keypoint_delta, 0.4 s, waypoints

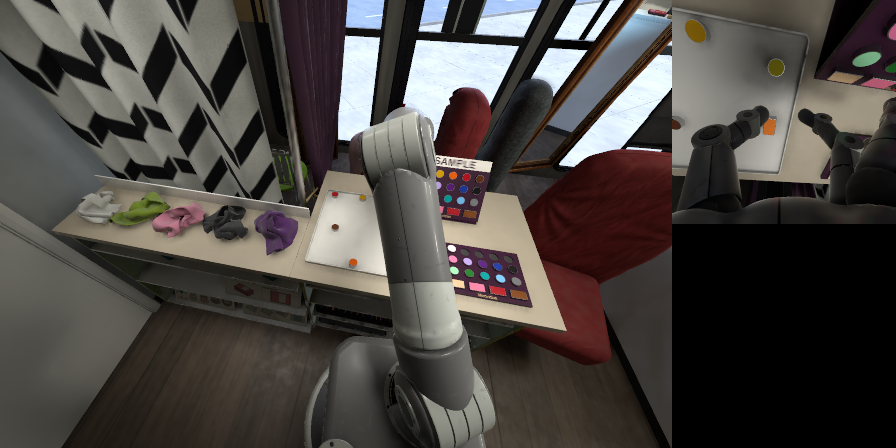R 244 665 640, 3 100 -1, 99 -3 -10, 39, tips 0 -33 176, 30 125 157, 0 30 178, -30 124 157. Base. Camera 771, 0 78 62, 100 0 0

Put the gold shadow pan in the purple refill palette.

R413517574493499506500500494t500500500i500499501m500500500r500500500
